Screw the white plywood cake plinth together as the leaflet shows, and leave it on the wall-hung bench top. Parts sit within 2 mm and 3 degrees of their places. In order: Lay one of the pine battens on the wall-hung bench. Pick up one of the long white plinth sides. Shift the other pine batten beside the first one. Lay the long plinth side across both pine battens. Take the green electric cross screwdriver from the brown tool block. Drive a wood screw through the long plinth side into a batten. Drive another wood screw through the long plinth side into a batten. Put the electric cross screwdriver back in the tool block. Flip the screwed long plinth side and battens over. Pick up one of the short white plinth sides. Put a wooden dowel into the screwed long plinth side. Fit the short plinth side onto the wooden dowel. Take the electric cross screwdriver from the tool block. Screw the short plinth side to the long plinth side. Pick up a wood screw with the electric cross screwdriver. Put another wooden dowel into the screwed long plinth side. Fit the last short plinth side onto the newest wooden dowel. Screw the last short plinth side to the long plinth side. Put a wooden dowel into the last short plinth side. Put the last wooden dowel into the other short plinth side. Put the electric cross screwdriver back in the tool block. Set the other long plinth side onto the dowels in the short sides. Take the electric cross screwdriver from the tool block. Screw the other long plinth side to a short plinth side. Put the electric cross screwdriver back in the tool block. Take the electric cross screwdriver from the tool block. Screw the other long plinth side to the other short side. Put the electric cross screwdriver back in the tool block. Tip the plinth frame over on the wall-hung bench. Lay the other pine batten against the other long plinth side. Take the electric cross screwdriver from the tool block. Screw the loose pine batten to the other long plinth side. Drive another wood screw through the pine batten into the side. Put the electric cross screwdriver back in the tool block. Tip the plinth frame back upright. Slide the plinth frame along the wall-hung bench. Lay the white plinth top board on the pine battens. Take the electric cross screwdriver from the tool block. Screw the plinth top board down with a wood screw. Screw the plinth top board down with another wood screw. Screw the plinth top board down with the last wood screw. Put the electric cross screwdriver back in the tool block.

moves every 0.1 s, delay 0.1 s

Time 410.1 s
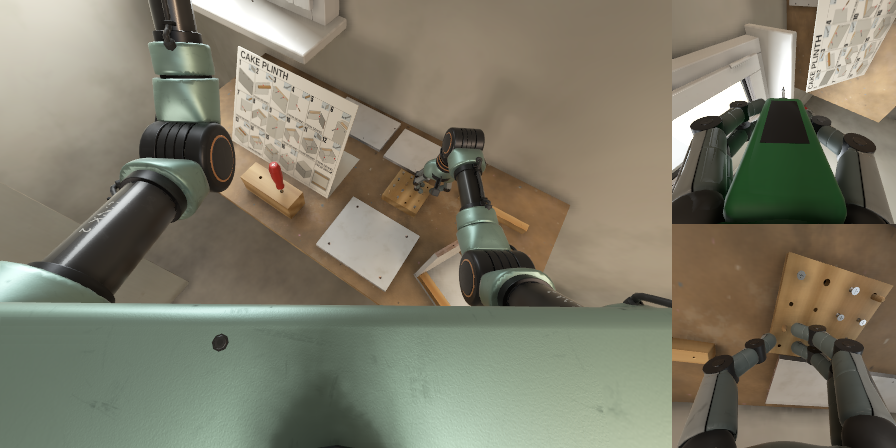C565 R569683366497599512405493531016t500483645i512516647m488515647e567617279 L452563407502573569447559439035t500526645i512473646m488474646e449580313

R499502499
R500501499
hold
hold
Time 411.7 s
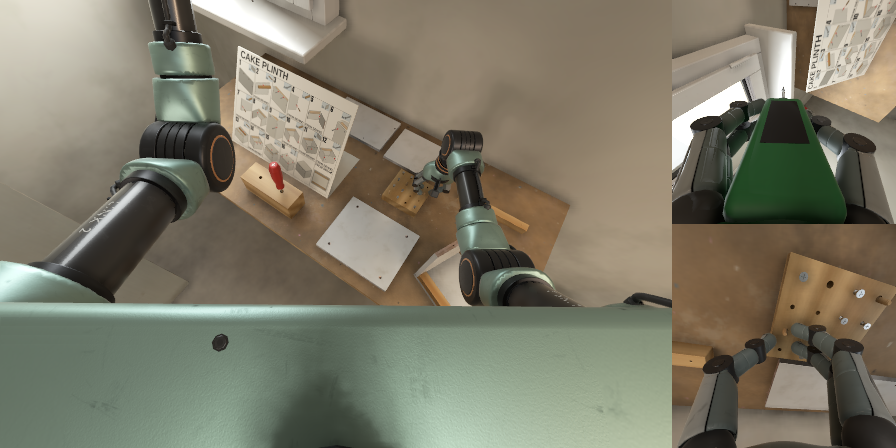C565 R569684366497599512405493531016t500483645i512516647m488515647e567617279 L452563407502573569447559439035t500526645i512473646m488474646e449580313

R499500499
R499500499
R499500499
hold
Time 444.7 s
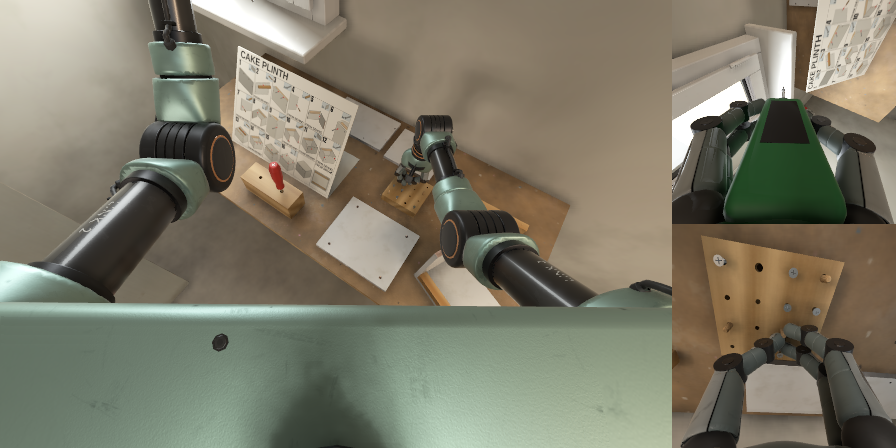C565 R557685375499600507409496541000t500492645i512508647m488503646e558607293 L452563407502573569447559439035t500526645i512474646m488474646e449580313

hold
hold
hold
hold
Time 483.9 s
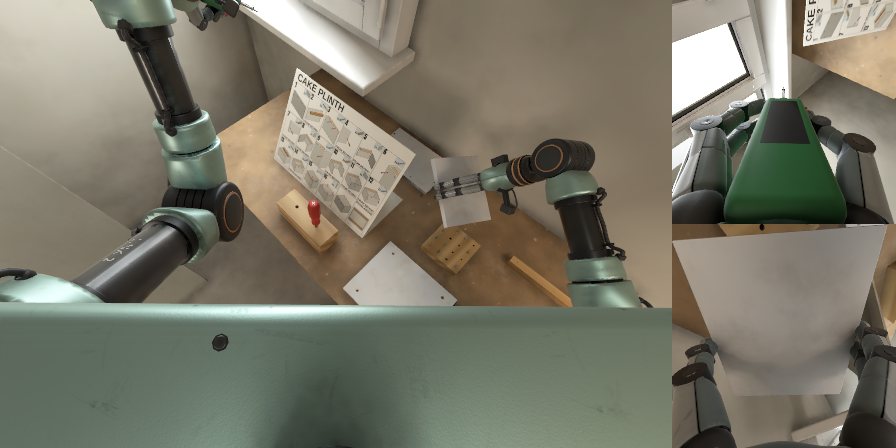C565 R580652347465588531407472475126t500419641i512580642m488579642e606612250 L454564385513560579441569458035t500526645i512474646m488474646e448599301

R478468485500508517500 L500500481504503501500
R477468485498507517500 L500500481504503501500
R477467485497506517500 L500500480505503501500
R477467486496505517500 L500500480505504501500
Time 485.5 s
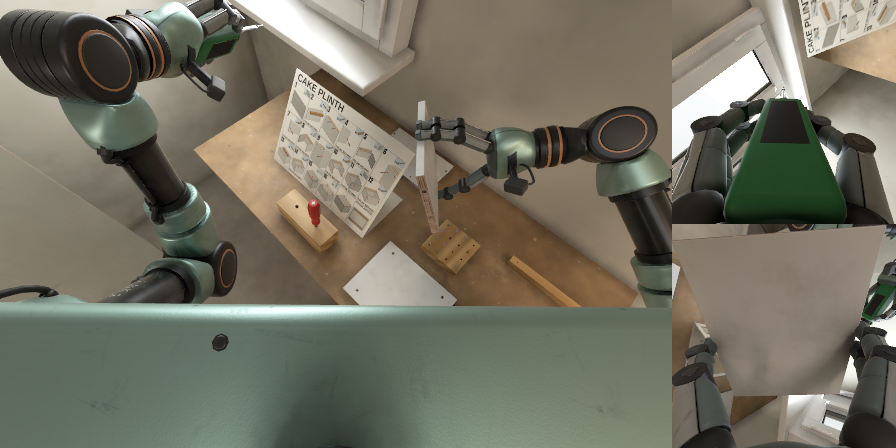C565 R540598325410542510460411522126t500418641i512579643m488579642e619600249 L455566361524543587432571483035t500526645i512474646m488474646e443615284

R488483492491496505500
R492488494494497503500
R495491496497498502500
R497495497
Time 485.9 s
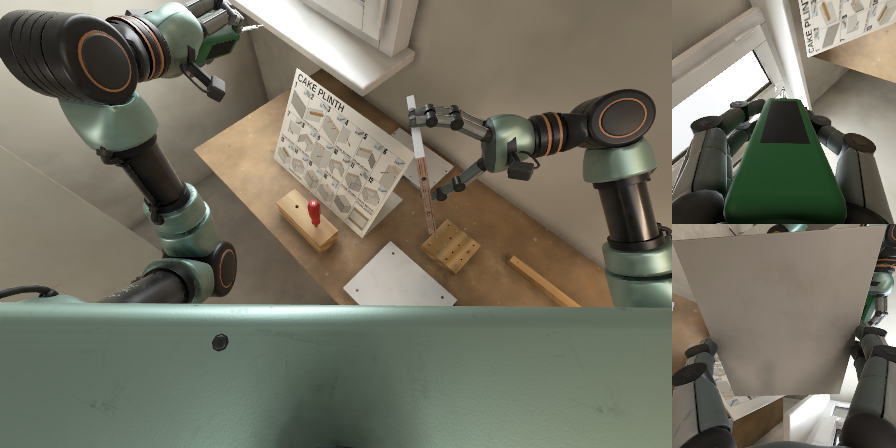C565 R535592322407537500465412531126t500418641i512579643m488579642e613605254 L455566361524543587432571483035t500526645i512474646m488474646e442615284

hold
R499499498500500500500
hold
L499498498
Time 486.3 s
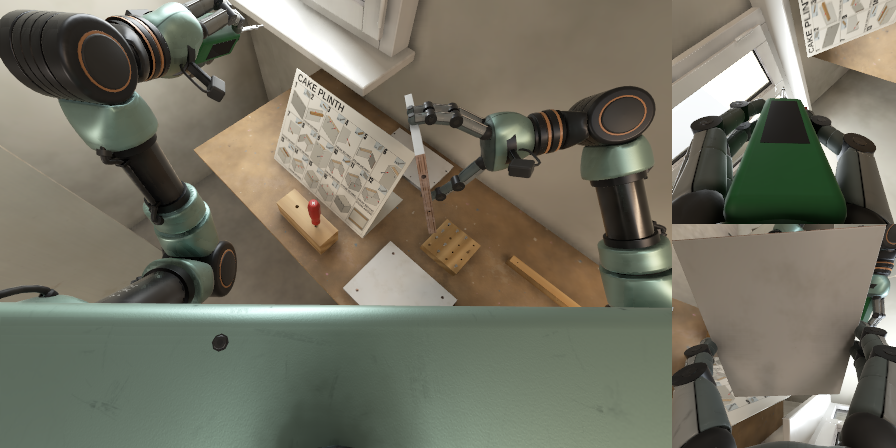C565 R535591321407536498466412532126t500418641i512579643m488579642e612606255 L455566361524543587432571483035t500526645i512474646m488474646e442615284

R500498499
hold
B500500497
B499499491
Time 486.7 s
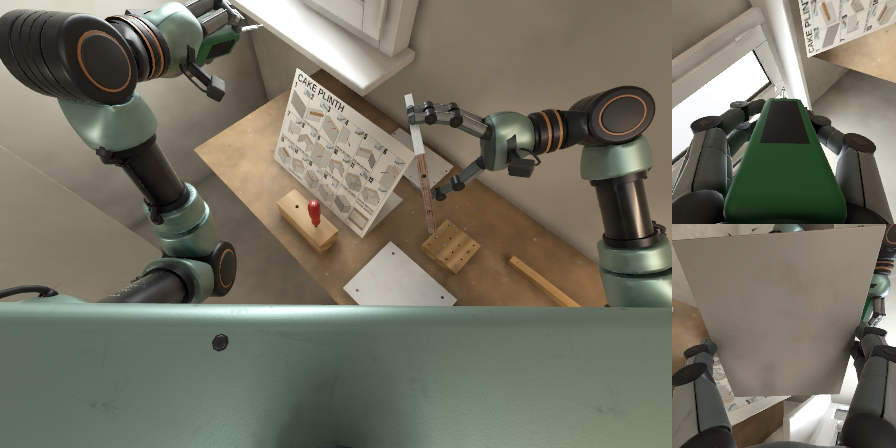C565 R535591321407536498466412532126t500418641i512579643m488579642e612606255 L455566361524543587432571483035t500526645i512474646m488474646e442615284

B499498482
B498497472
B498497464
B497496456
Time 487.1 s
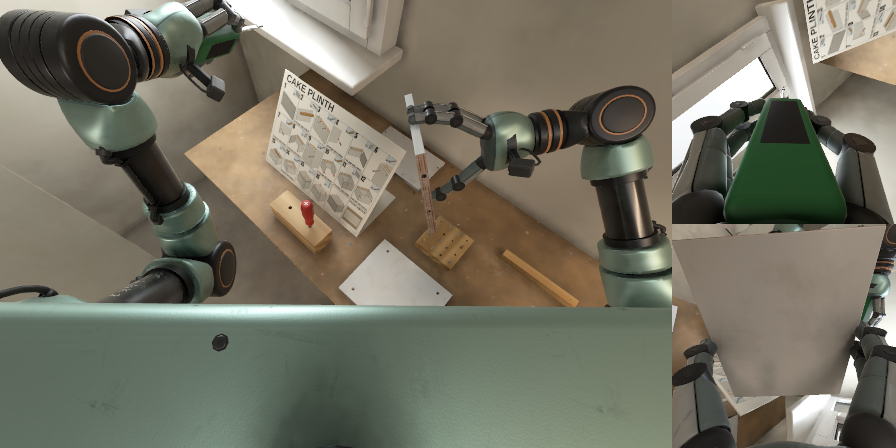C565 R535591321407536498465412532126t500418641i512579643m488579642e613606253 L455566361524543587432571483035t500526645i512474646m488474646e444615284

B497496448
B497495442
B496494436
B495494429
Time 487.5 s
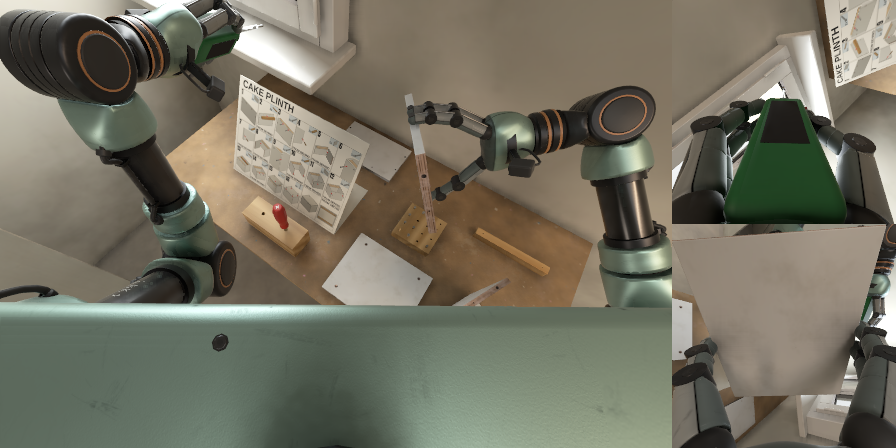C565 R535591321407536498465412532126t500418641i512579643m488579642e613606252 L455566361524543587432571483035t500526645i512474646m488474646e445615285

B495494425
B495493420
Rt500549508i500464508m500468508 B495493420
B495493418
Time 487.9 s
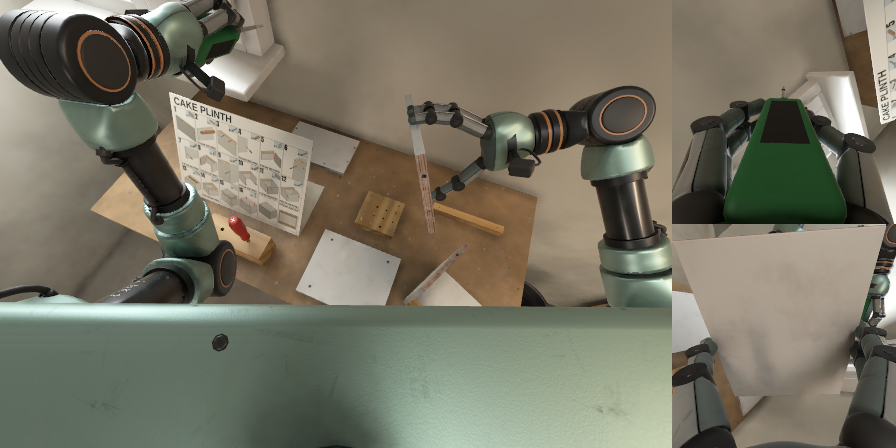C565 R535591321407536498466412532126t500418641i512579643m488579642e612606255 L455566361524543587432571483035t500526645i512474646m488474646e442615283

B495493415
B495493416
B495493417
B495493419
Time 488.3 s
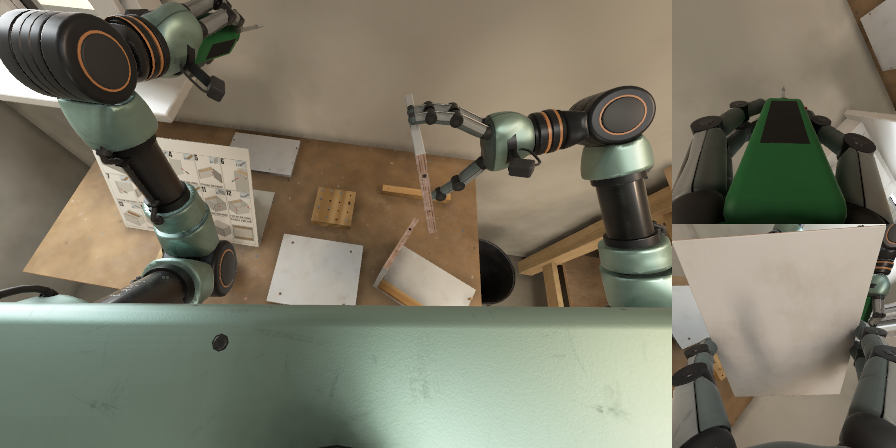C565 R535591321407536498466412532126t500418641i512579643m488579642e612606255 L455566361524544587432571483035t500526645i512474646m488474646e442615283

B495493421
B495494428
B496494432
B496494438
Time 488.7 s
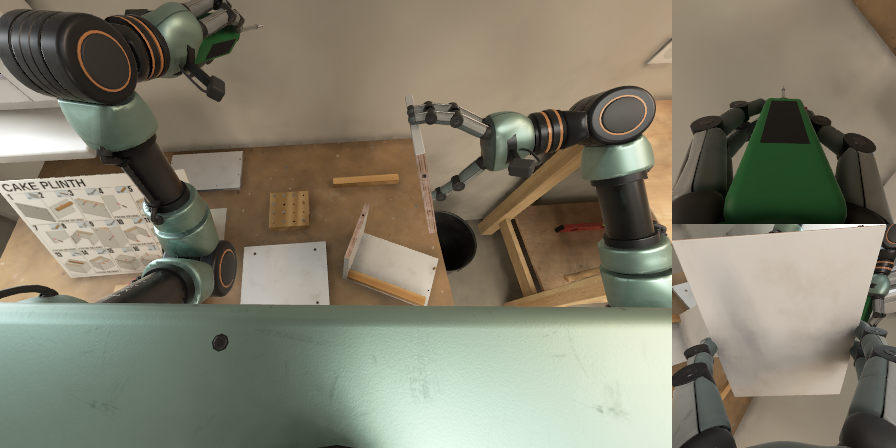C565 R535591321407536498466412532126t500418641i512579643m488579642e612606255 L455566361524544587432571483035t500526645i512474646m488474646e442615284

B497495444
B497496450
B497497459
B498497468
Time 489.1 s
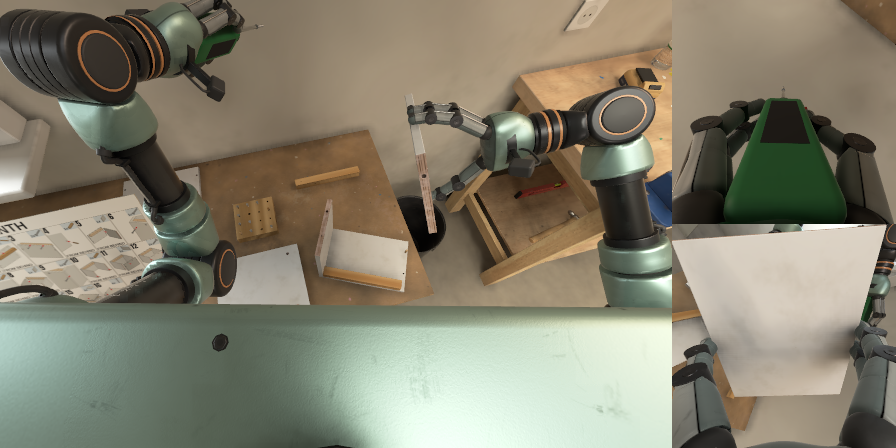C565 R535591321407536498466412532126t500418641i512579643m488579642e612606253 L455566361524544587432571483035t500526645i512474646m488474646e443615284

B499498476
B499498484
B499499492
hold
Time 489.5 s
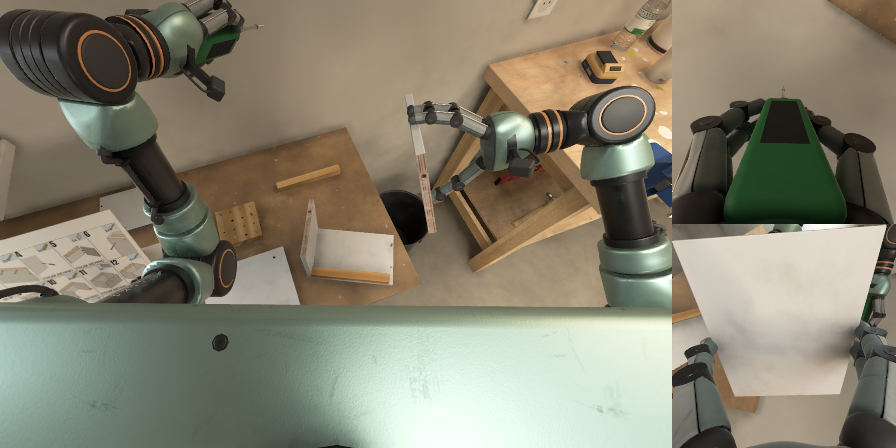C565 R535591322407536498466412532126t500418641i512579643m488579642e612606255 L455566361524543587432571483035t500526645i512474646m488474646e442615284

hold
hold
hold
hold
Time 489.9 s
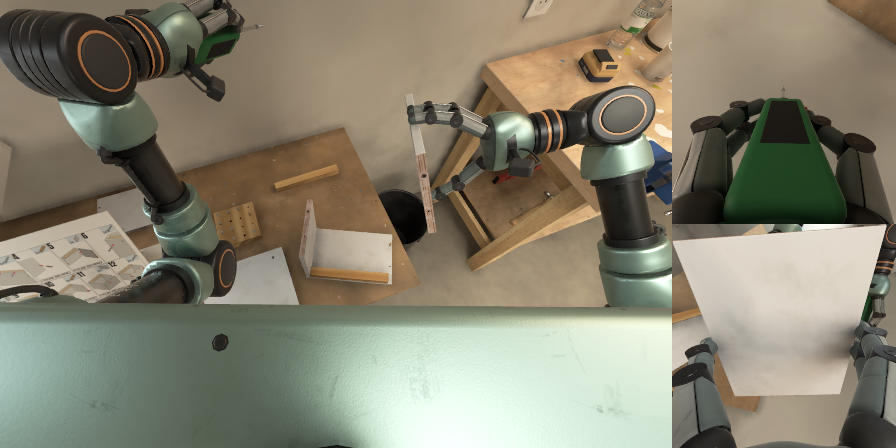C565 R535591321407536498466412532126t500418641i512579643m488579642e612606255 L455566361524543587432571483035t500526645i512474646m488474646e442615284

hold
hold
hold
R500504498497501501500
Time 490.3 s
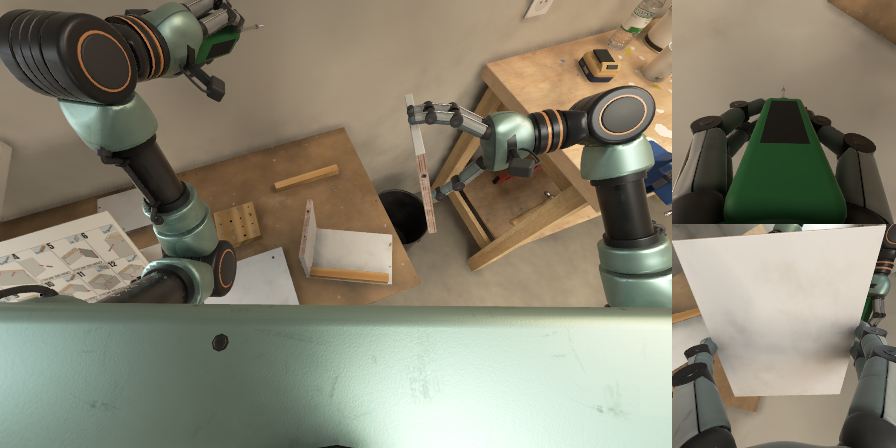C565 R535591321407536498466412532126t500418641i512579643m488579642e612606255 L455566361524543587432571483035t500526645i512474646m488474646e442615284

R501510497494501501500
R502517496491502502500
R503523495489503503500
R504528494486503504500
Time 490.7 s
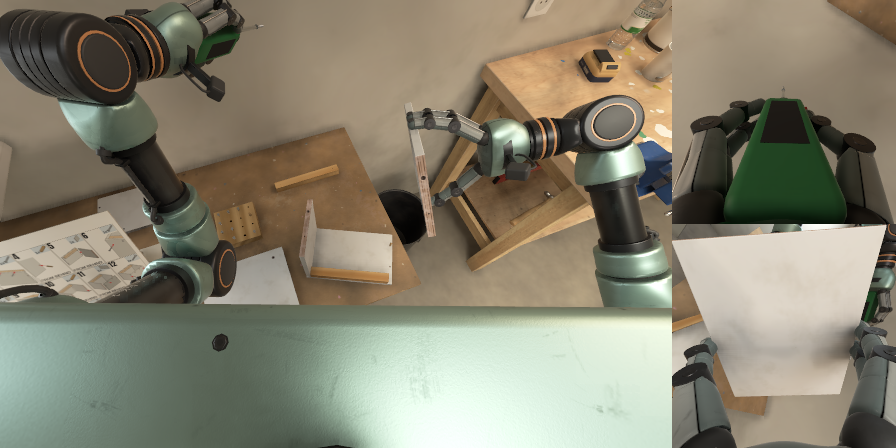C565 R535595321406534497468414540126t500418641i512579643m488579642e611607253 L455566361524543587432571483035t500526645i512474646m488474646e442615284

R504531494484504504500t500550508m500469508
R504533495483504504500
R504533495483504504500
R504532494483504504500
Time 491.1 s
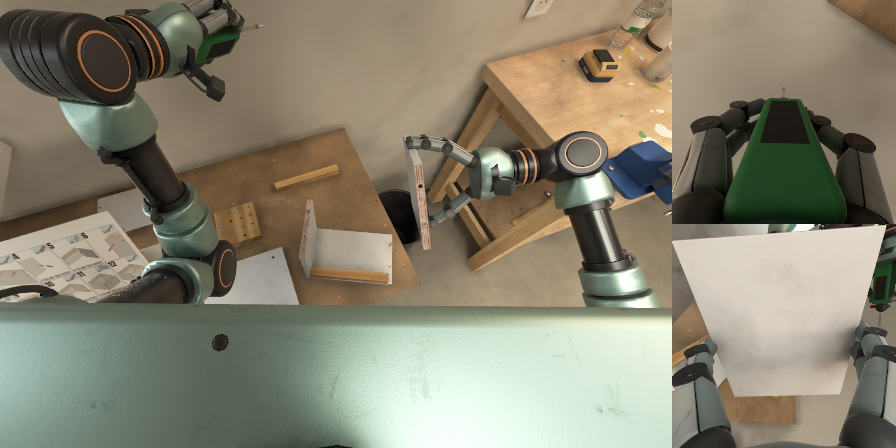C565 R537608319404527496476424560126t500418641i512579643m488579642e608611246 L455566361524543587432571483035t500526645i512474646m488474646e442615284

R504532494484504504500
R504532494484504505500
R504532494484503504500
R505533494483503504500
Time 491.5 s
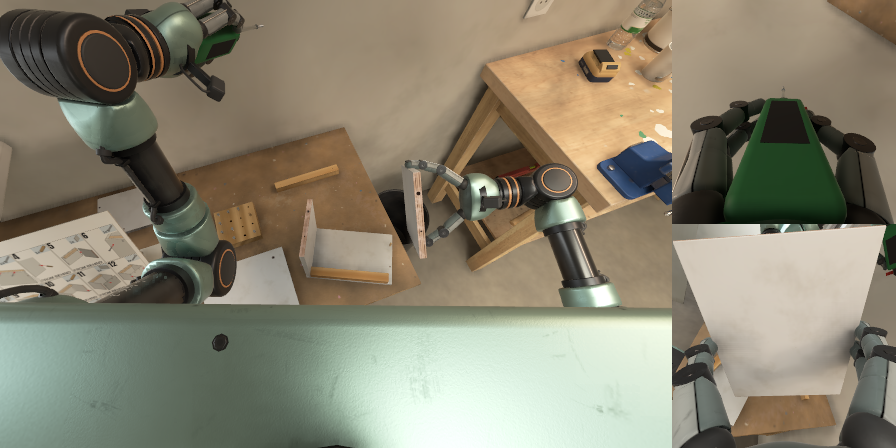C565 R539622317402519496485439578126t500418641i512579643m488579642e603615241 L455566361524543587432571483035t500526645i512474646m488474646e442615284

R504533494483504504500
R504533494483504504500
R504532494483504504500
R504531495484504504500
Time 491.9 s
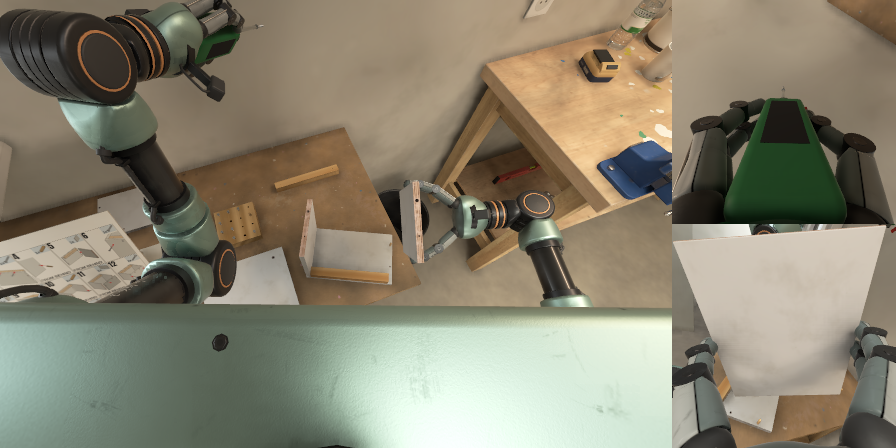C565 R541637315401511497493460591126t500419641i512579643m488579642e597618238 L455566361524543587432571483035t500526645i512474646m488474646e442615284

R504529495485503504500
R503526495487503503500
R502523496488503502500
R502519496490502502500
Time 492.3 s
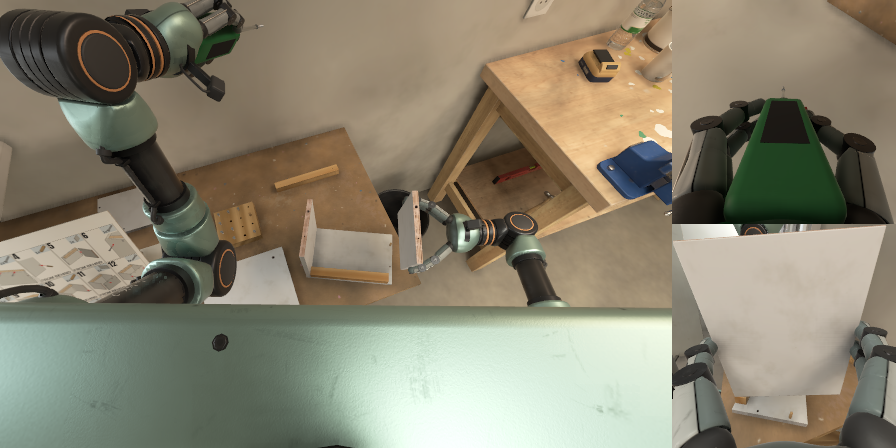C565 R543650314400505500500482598126t500418641i512579643m488579642e592621239 L455566361524543587432571483035t500526645i512474646m488474646e442615284

R502516496491502502500
R502513497493502502500
R501510497495501501500
R501507498496501501500
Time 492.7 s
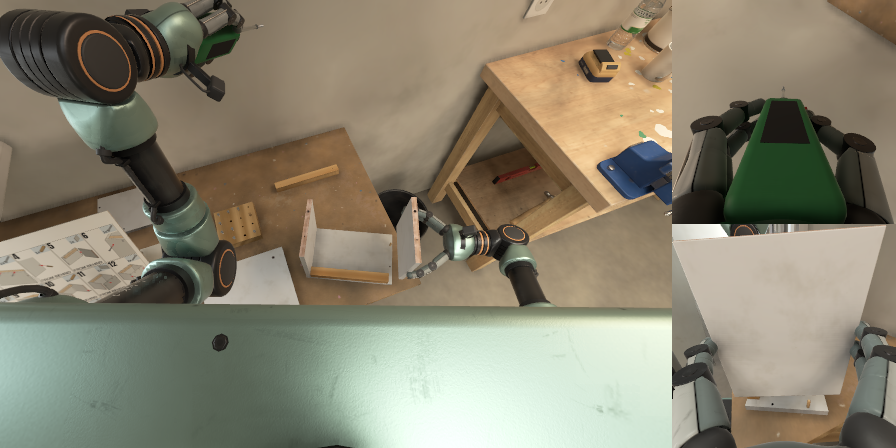C565 R544658313400501503503495600126t500418641i512579643m488579642e590622240 L455566361524543587432571483035t500526645i512474646m488474646e442615284

R500504498
R500501499499500500500
hold
hold
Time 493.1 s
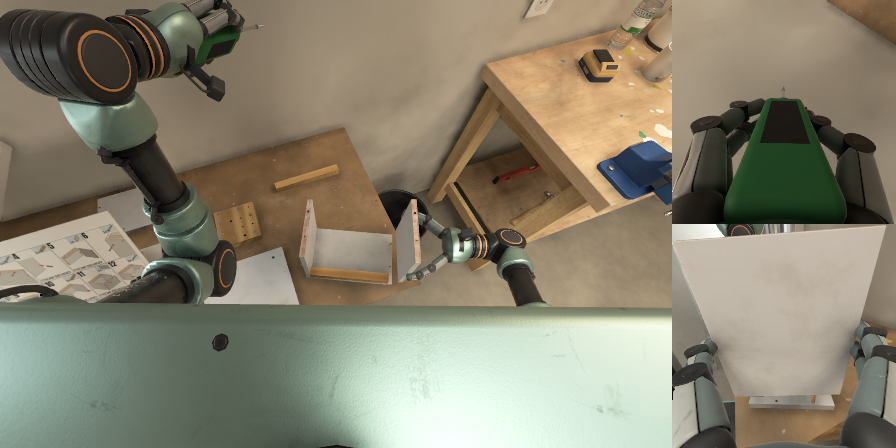C565 R544660313400500504504500600126t500419641i512579643m488579642e589622241 L455566361524543587432571483035t500526645i512474646m488474646e442615284

hold
hold
hold
hold
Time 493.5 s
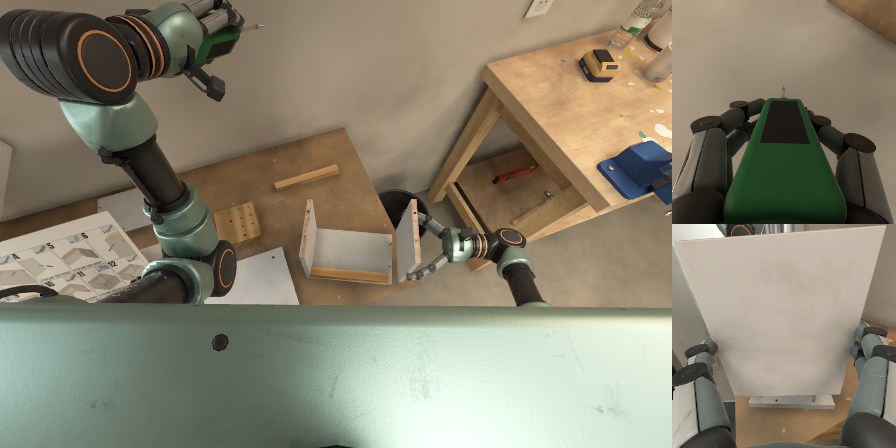C565 R544660313400500504504500600126t500419641i512579642m488579642e589622241 L455566361524543587432571483035t500526645i512474646m488474646e442615284

hold
hold
hold
hold
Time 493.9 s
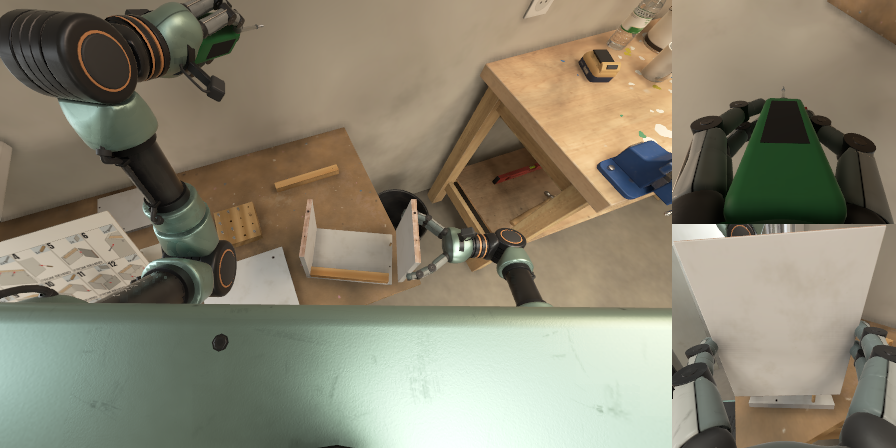C565 R544660313400501504504500600126t500419641i512579642m488579642e589622241 L455566361524543587432571483035t500526645i512474646m488474646e442615284

hold
hold
hold
hold
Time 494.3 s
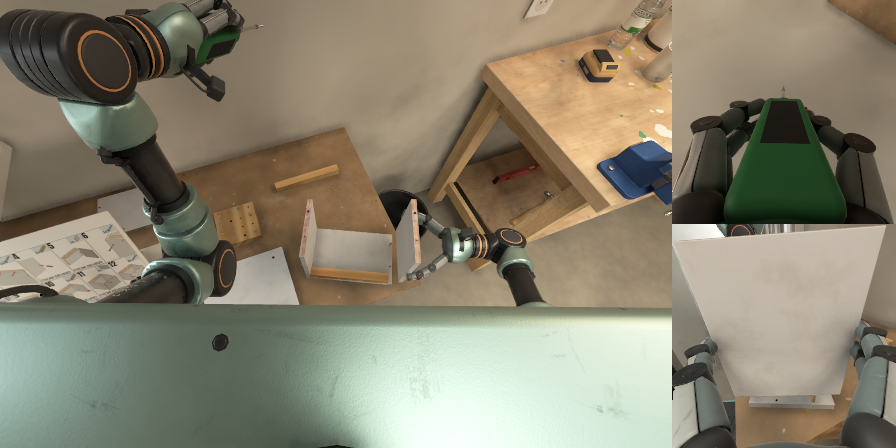C565 R544660313400501504504500600126t500419641i512579643m488579642e589622241 L455566361524543587432571483035t500526645i512474646m488474646e442615284

hold
R499499499
R498500499
R498502500t500551508m500470507
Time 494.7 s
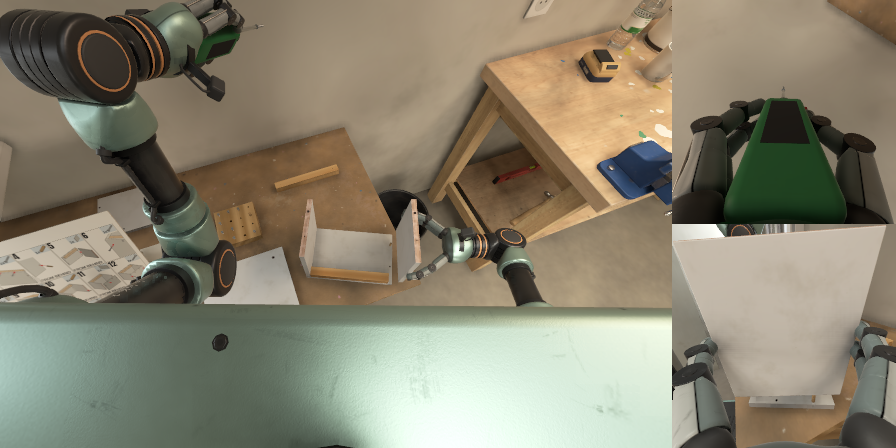C565 R544660313400501504504500600126t500419641i512579643m488579642e589622241 L455566361524543587432571483035t500526645i512474646m488474646e442615284

R497504500500501500500
R496505500
R496505500
R497504500
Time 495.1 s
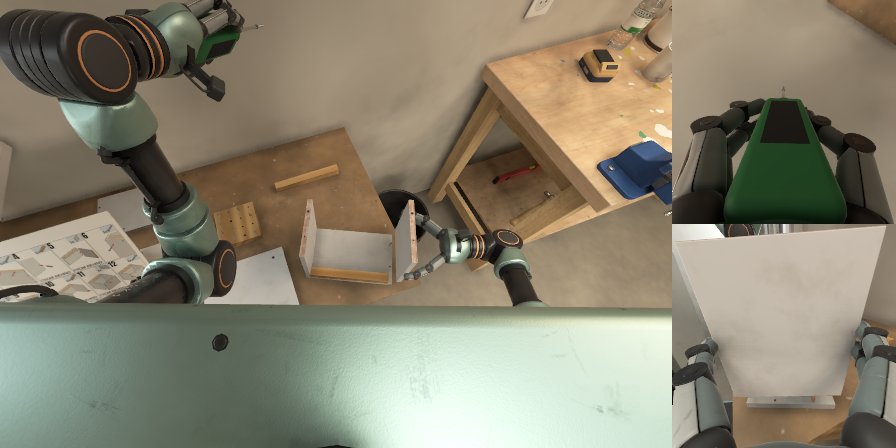C565 R543662313400500505505500600126t500419641i512580642m488580642e588623242 L455566361524543587432571483035t500526645i512474646m488474646e442615284

R497503500
R497503500
R498502500
hold
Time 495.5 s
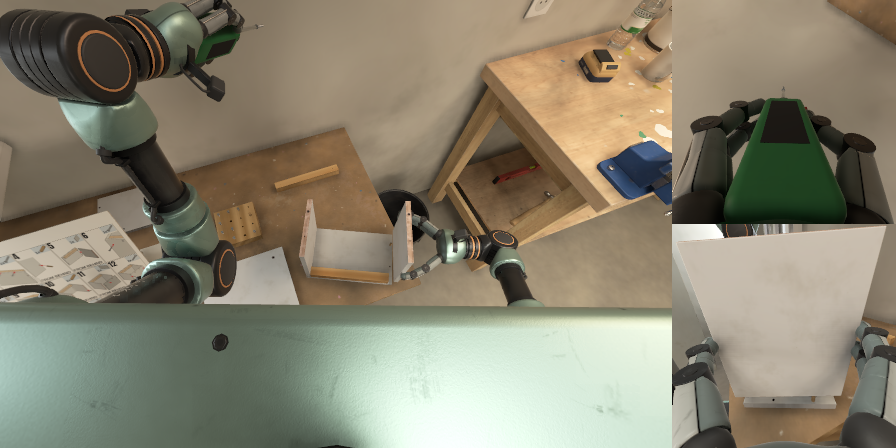C565 R542664313400500505505500600126t500419642i512580642m488580642e586623244 L455566361524543587432571483035t500526645i512474646m488474646e442615284

hold
hold
hold
hold
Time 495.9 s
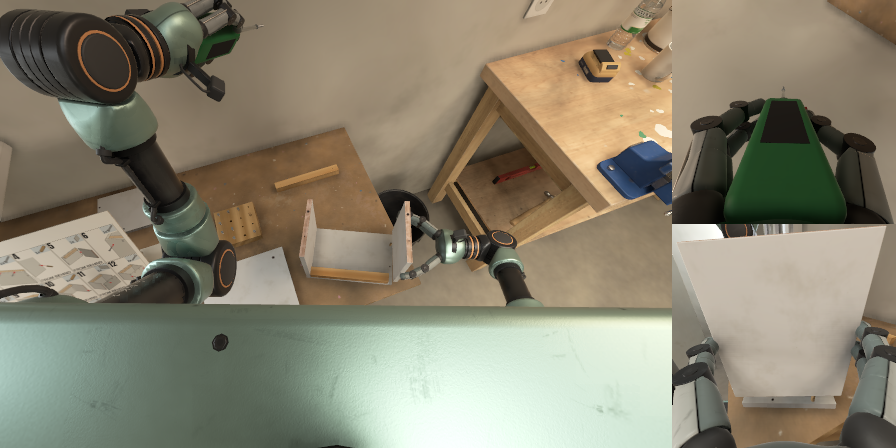C565 R542665314400500505505500600126t500419642i512580642m488580642e586623244 L455566361524543587432571483035t500526645i512474646m488474646e442615284

hold
hold
hold
hold
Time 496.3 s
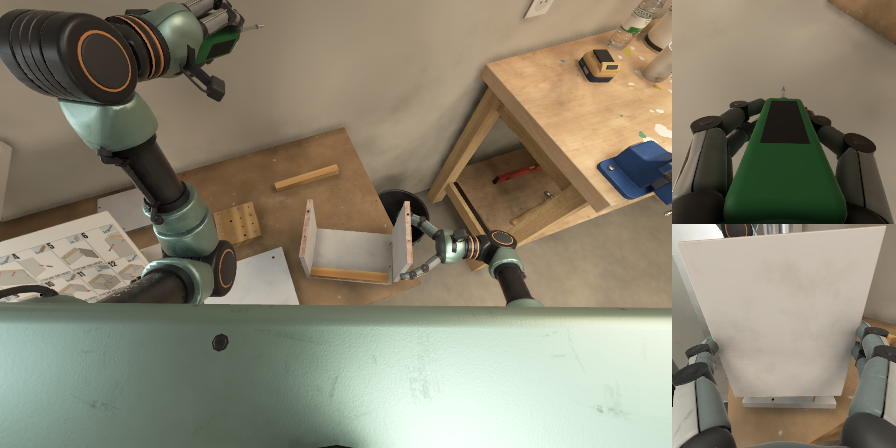C565 R542665314400501505505500600126t500419642i512580642m488580642e586623244 L455566361524543587432571483035t500526645i512474646m488474646e442615284

hold
hold
hold
hold
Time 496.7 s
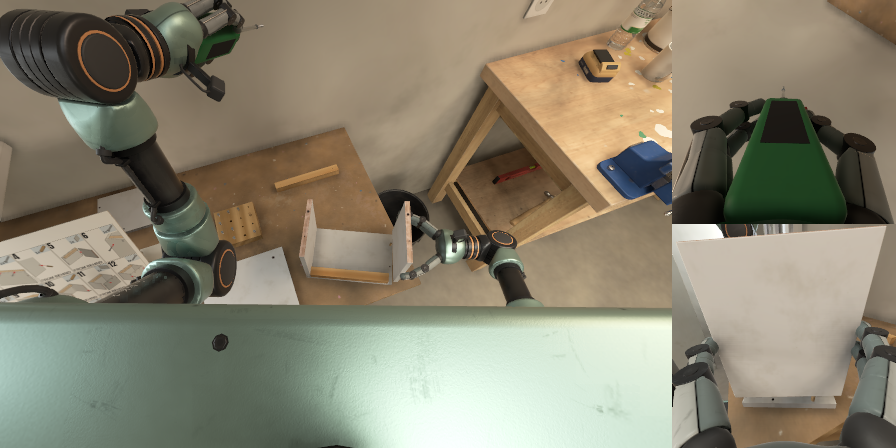C565 R542665314400501505505500600126t500419642i512580642m488580642e586623244 L455566361524543587432571483035t500526645i512474646m488474646e442615284

Rt500549508i500462509m500468509
hold
hold
hold
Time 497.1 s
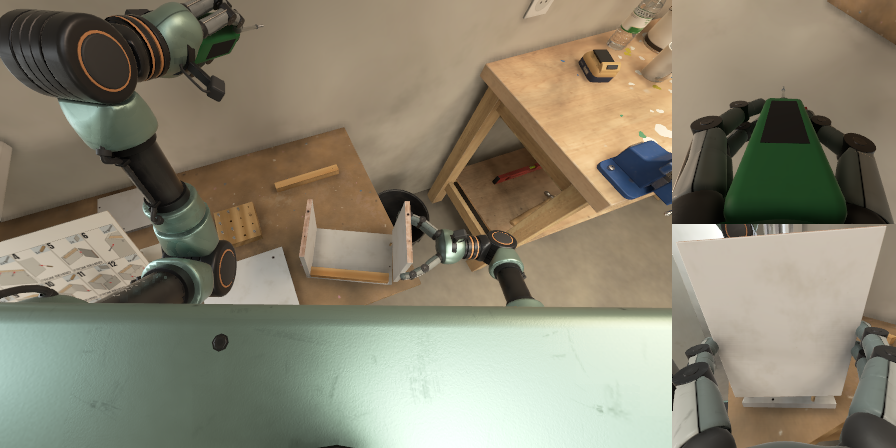C565 R542665314400501505505500600126t500419642i512580642m488580642e586623244 L455566361524543587432571483035t500526645i512474646m488474646e442615284

hold
hold
hold
Rt500546508i500465509m500470508
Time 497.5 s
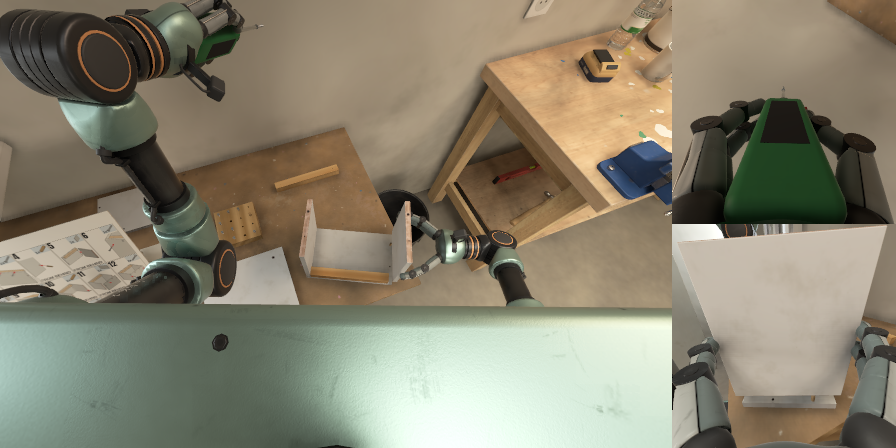C565 R542665314400501505505500600126t500420642i512580642m488580642e586623244 L455566361524543587432571483035t500526645i512474646m488474646e442615284

Rt500543508i500467509m500472508
Rt500548508i500462509m500468509
R499500499
R499501499499499501500
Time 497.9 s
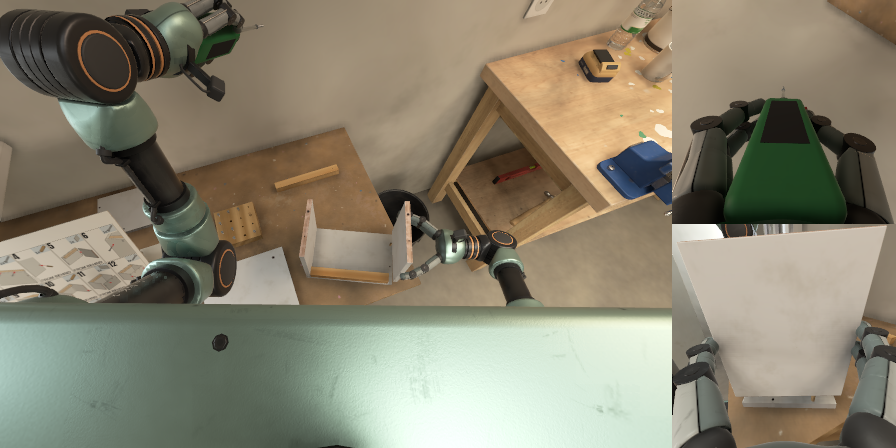C565 R542665314400501505505500600126t500419642i512580642m488580642e586623244 L455566361524543587432571483035t500526645i512474646m488474646e442615284

R498501499
R498501499
R498501499t500545507i500463509m500469508
R498501500t500542508i500466509m500472508
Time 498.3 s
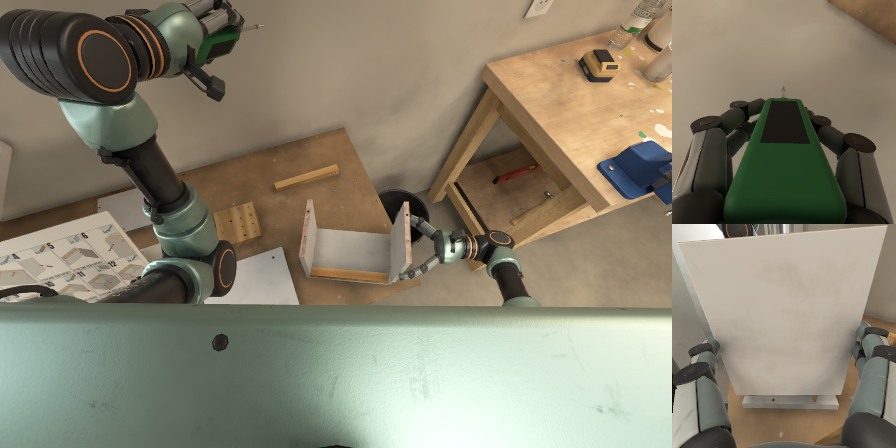C565 R541666314400500504504501600126t500420642i512580642m488581642e585623245 L455566361524543587432571483035t500526645i512474646m488474646e442615284

R498501500t500539508i500468509m500473508
Rt500545508i500463509m500469508
R499500499t500547508i500462509m500467509
Rt500548508i500461509
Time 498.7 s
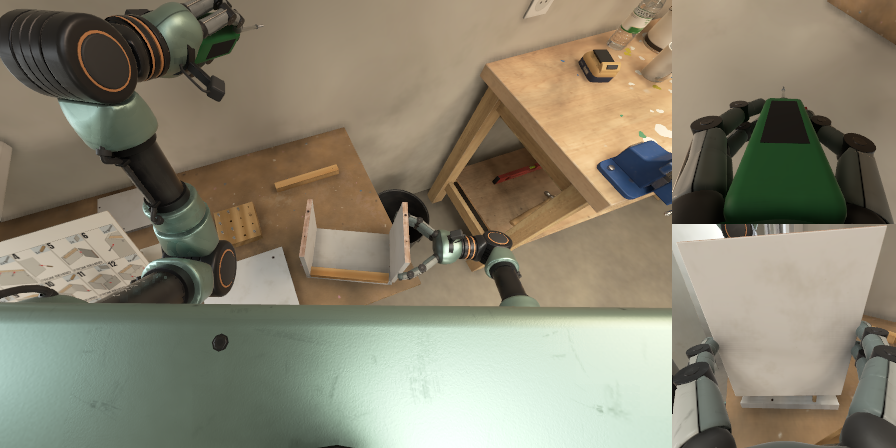C565 R541667314400500504504501600126t500419642i512580642m488580642e584624246 L455566361524543587432571483035t500526645i512474646m488474646e442615284

R499500499m500467508
hold
R500500499t500545507i500463509m500469508
Rt500542508i500465509m500471508
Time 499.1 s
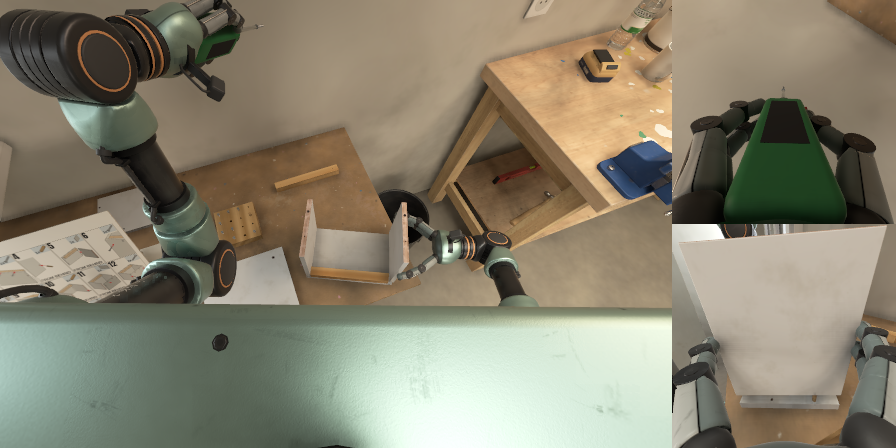C565 R540667314400500504504501600126t500419642i512580642m488580642e584624247 L455566361524543587432571483035t500526645i512474646m488474646e442615284

R500500499t500546508i500462509m500468509
Rt500547508i500461509
R499500498
hold
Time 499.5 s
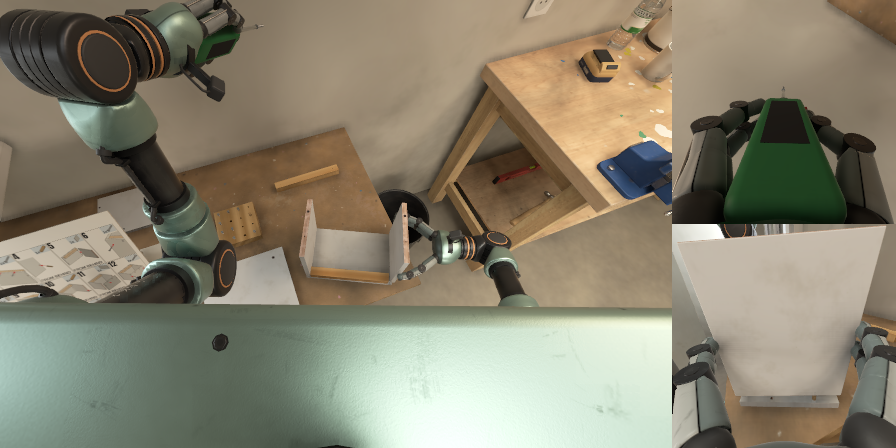C565 R541668314400500504504501600126t500419642i512580642m488580642e584624247 L455566361524543587432571483035t500526645i512474646m488474646e442615284

R500500499m500467508
R500500499t500544507i500463508m500469508
Rt500541508i500466509m500472508
R499501499t500546508i500462509m500468508
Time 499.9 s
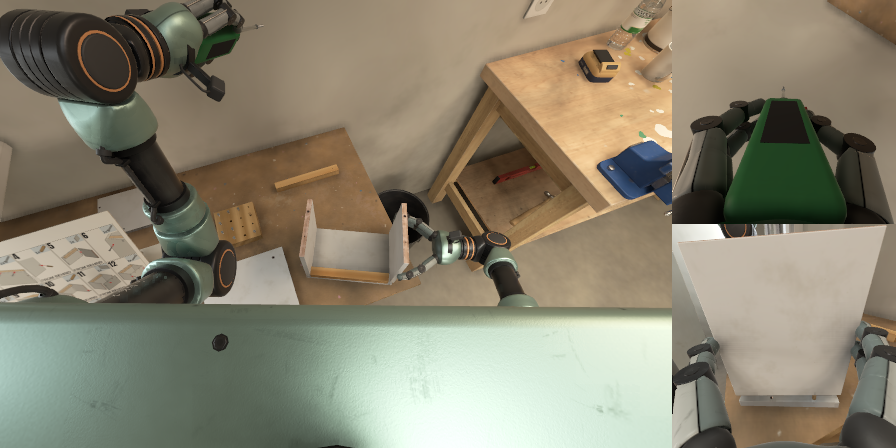C565 R541668314400500504504501600126t500419642i512580642m488580642e584624247 L455566361524543587432571483035t500526645i512474646m488474646e442615284

Rt500547508i500461509
Rm500467509
R500500499m500467508
hold
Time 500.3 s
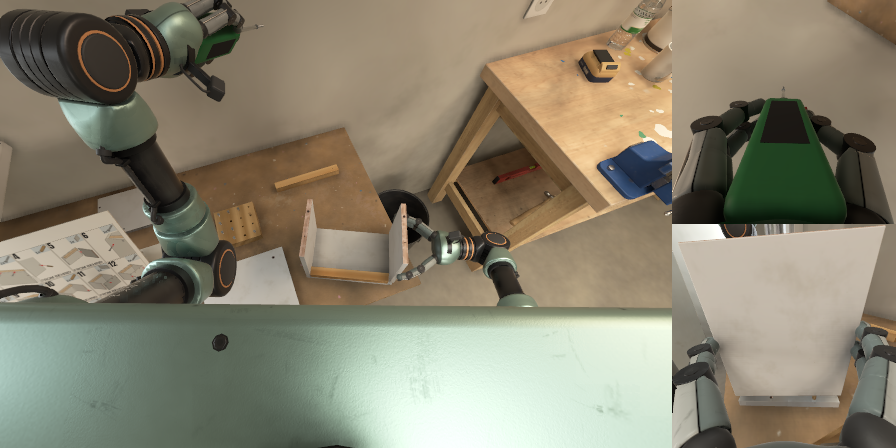C565 R540668314400500504504500600126t500419642i512580642m488580642e584624248 L455566361524543587432571483035t500526645i512474646m488474646e442615284

hold
hold
hold
R500499499500500500500
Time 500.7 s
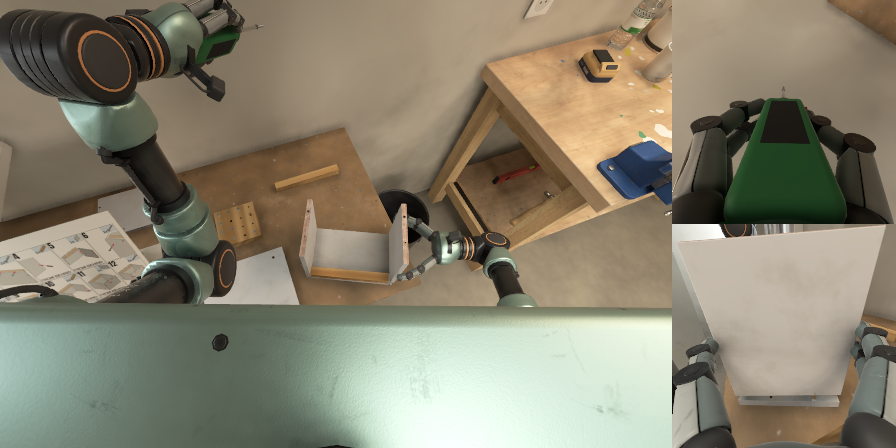C565 R541669314400500504504500600126t500419642i512580642m488580642e584624248 L455566361524543587432571483035t500526645i512474646m488474646e442615284

hold
hold
hold
hold
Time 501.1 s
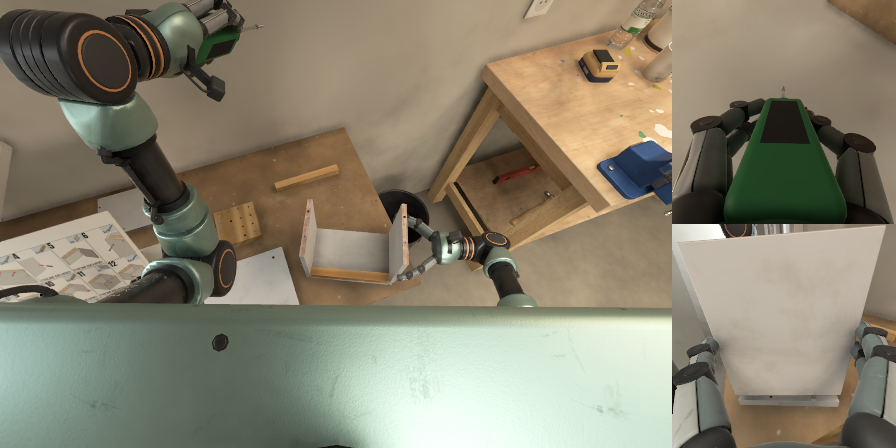C565 R541669314400500504504500600126t500419642i512580642m488580642e584624248 L455566361524543587432571483035t500526645i512474646m488474646e442615284

hold
hold
hold
hold
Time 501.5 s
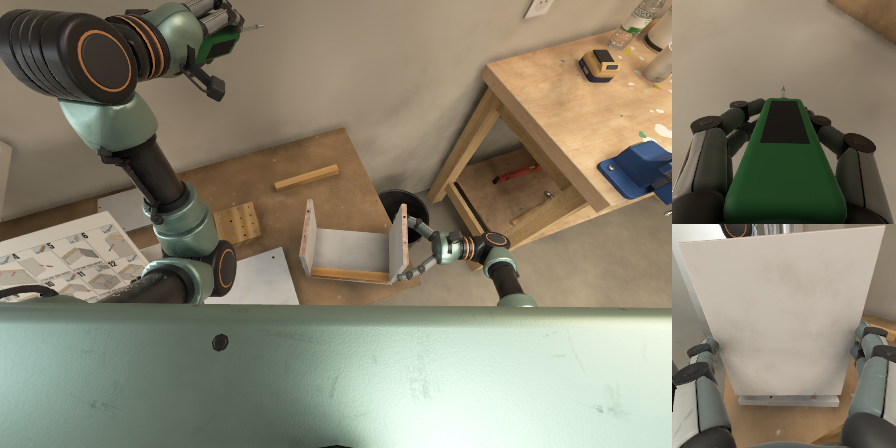C565 R541669314400500504504500600126t500419642i512580642m488580642e584624248 L455566361524543587432571483035t500526645i512474646m488474646e442615284

Rt500528507i500477507m500480506
Rt500505503i500496502m500497502
Rt500499500i500501499m500501499
Rt500498499i500502498m500503498
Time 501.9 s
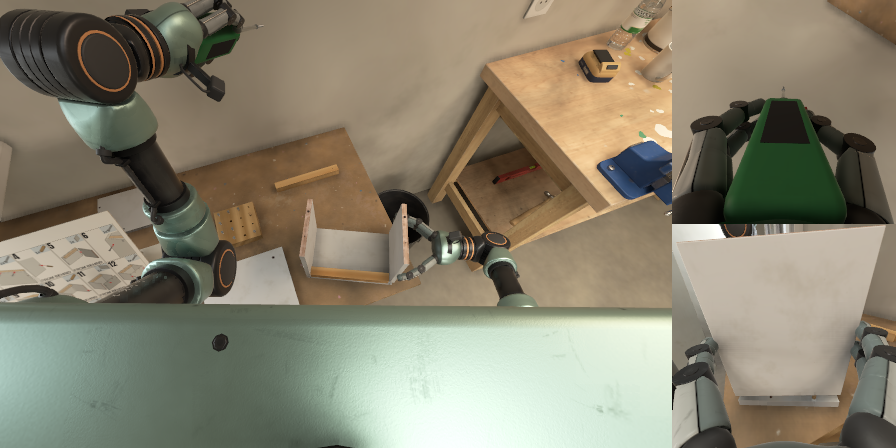C565 R541669314400500504504500600126t500417641i512581642m488581642e584624248 L455566361524543587432571483035t500526645i512474646m488474646e442615284

Rt500498498i500503497m500503497
Rt500494496i500507496m500507496
Rt500489492i500511493m500511494
Rt500493495i500508495m500508495
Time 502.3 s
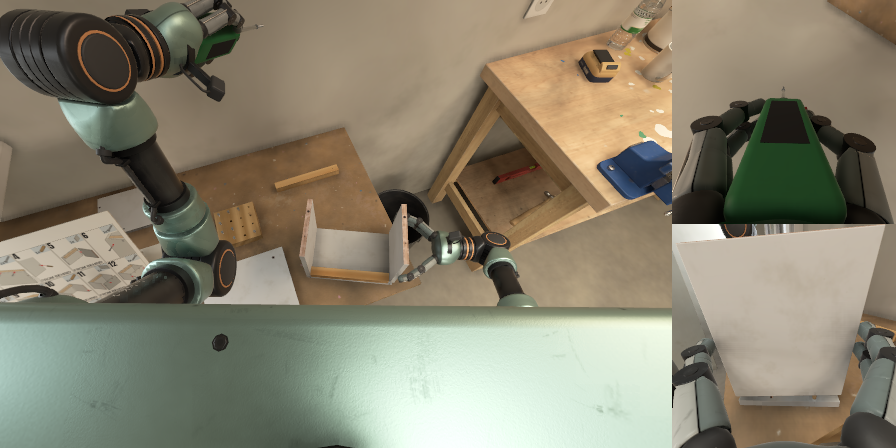C565 R541669314400500504504500600126t500413638i512586639m488586638e584624248 L455566361524543587432571483035t500526645i512474646m488474646e442615284

Rt500498498i500502499m500502498
Ri500498502m500497502
Rt500502501
hold
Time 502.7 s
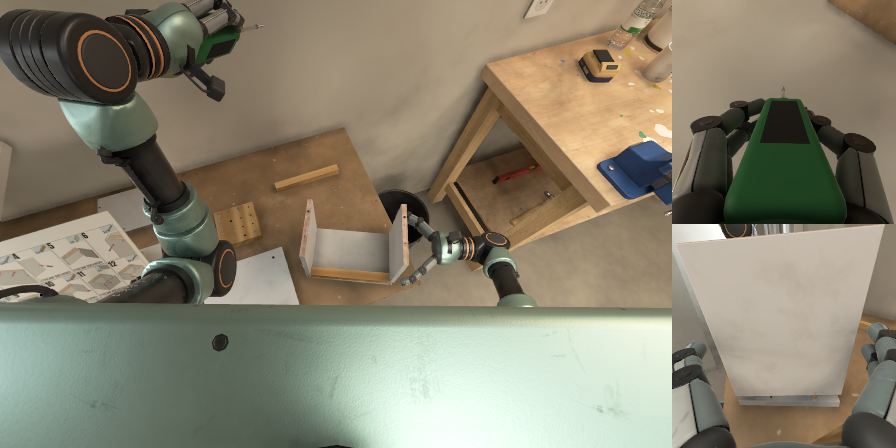C565 R541669314400500504504500600126t500409635i512590636m488590635e584624248 L455566361524543587432571483035t500526645i512474646m488474646e442615284

Rt500501501
hold
hold
Rm500501500
